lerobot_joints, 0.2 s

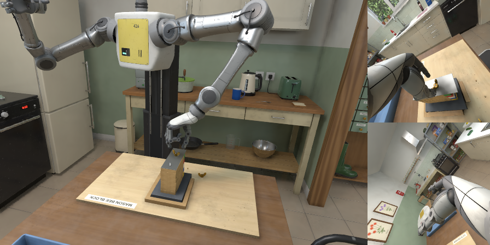R joints 43 44 -1 119 -106 61 -80, 556 -80 1474, 5 100 -3, 98 -6 -18, 104, tips 9 -10 133, 25 112 135, 7 113 135, -11 113 131. L joints 6 103 -69 123 28 8 22, 340 450 972, 3 -2 -100, -61 79 -3, 23, tips 14 -24 135, 16 -78 136, 7 -48 80, -11 -44 72. Torso joints 903. Camera 1005 912 1370, -78 -51 -35, -56 83 4
{"right_j1.pos": 42.9, "right_j2.pos": 43.7, "right_j3.pos": -0.7, "right_j4.pos": 119.4, "right_j5.pos": -106.2, "right_j6.pos": 61.1, "right_j7.pos": -79.6, "right_grip.pos": 100, "right_thumb_x.pos": 8.8, "right_thumb_y.pos": -10.0, "right_thumb_z.pos": 133.1, "right_index_x.pos": 24.9, "right_index_y.pos": 112.2, "right_index_z.pos": 134.9, "right_middle_x.pos": 6.5, "right_middle_y.pos": 112.7, "right_middle_z.pos": 135.3, "right_ring_x.pos": -11.4, "right_ring_y.pos": 113.1, "right_ring_z.pos": 131.4, "left_j1.pos": 5.9, "left_j2.pos": 103.0, "left_j3.pos": -69.5, "left_j4.pos": 123.2, "left_j5.pos": 27.9, "left_j6.pos": 8.2, "left_j7.pos": 21.5, "left_grip.pos": 22, "left_thumb_x.pos": 14.1, "left_thumb_y.pos": -23.7, "left_thumb_z.pos": 134.5, "left_index_x.pos": 16.3, "left_index_y.pos": -77.9, "left_index_z.pos": 135.7, "left_middle_x.pos": 7.1, "left_middle_y.pos": -47.6, "left_middle_z.pos": 80.2, "left_ring_x.pos": -10.5, "left_ring_y.pos": -43.7, "left_ring_z.pos": 71.7, "t1.pos": 902.8}

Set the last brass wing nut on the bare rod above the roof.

{"right_j1.pos": 42.9, "right_j2.pos": 43.7, "right_j3.pos": -0.7, "right_j4.pos": 119.4, "right_j5.pos": -106.3, "right_j6.pos": 61.1, "right_j7.pos": -79.5, "right_grip.pos": 100, "right_thumb_x.pos": 8.8, "right_thumb_y.pos": -9.9, "right_thumb_z.pos": 133.1, "right_index_x.pos": 24.9, "right_index_y.pos": 112.2, "right_index_z.pos": 134.9, "right_middle_x.pos": 6.5, "right_middle_y.pos": 112.7, "right_middle_z.pos": 135.4, "right_ring_x.pos": -11.4, "right_ring_y.pos": 113.0, "right_ring_z.pos": 131.4, "left_j1.pos": -13.2, "left_j2.pos": 104.0, "left_j3.pos": -52.2, "left_j4.pos": 124.8, "left_j5.pos": 45.4, "left_j6.pos": 13.2, "left_j7.pos": 2.1, "left_grip.pos": 27, "left_thumb_x.pos": 13.9, "left_thumb_y.pos": -20.7, "left_thumb_z.pos": 134.5, "left_index_x.pos": 16.2, "left_index_y.pos": -80.8, "left_index_z.pos": 135.6, "left_middle_x.pos": 7.0, "left_middle_y.pos": -46.7, "left_middle_z.pos": 80.2, "left_ring_x.pos": -10.5, "left_ring_y.pos": -43.7, "left_ring_z.pos": 71.8, "t1.pos": 902.7}
